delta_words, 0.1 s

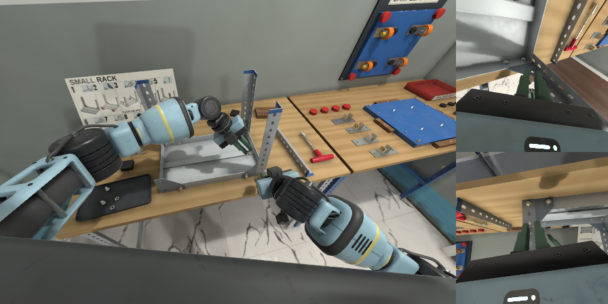R 127 471 312, -10 67 74, -96 12 -24, 12. L 69 454 413, 65 76 -11, 76 -63 17, 12. Base. Head 5 49. Camera 575, 0 75 66, 100 0 0

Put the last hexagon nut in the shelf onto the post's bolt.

R right 5 down 3 away 19 tipnear 7 cw 2 tipleft 5 close 12 L right 0 close 12 B500500500 E500500
